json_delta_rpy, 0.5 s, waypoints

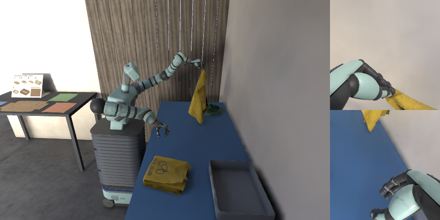R 414 -342 162, 0 0 -100, 88 48 0, 30, tips 12 18 104, 18 60 106, 4 61 106. L 696 147 498, 55 5 -83, -83 -8 -55, 0, tips 11 -39 104, 18 -37 104, 3 -43 107. Base. Camera 550 -1417 848, -10 90 -42, 100 10 -2

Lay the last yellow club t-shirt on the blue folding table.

{"right": {"position": {"x": 0.1, "y": -0.1, "z": -0.1}, "thumb": {"thumb_x": -0.2, "thumb_y": 0.0, "thumb_z": 0.0}, "index": {"index_x": 0.0, "index_y": 0.1, "index_z": 0.0}, "middle": {"middle_x": 0.0, "middle_y": 0.1, "middle_z": 0.0}}, "left": {"position": {"x": -91.8, "y": -126.4, "z": -127.9}, "rotation": {"roll": -7.1, "pitch": 13.8, "yaw": -7.5}, "thumb": {"thumb_x": 7.6, "thumb_y": -35.4, "thumb_z": -22.6}, "index": {"index_x": -3.0, "index_y": 20.5, "index_z": -13.0}, "middle": {"middle_x": 2.1, "middle_y": 16.8, "middle_z": -10.2}}}
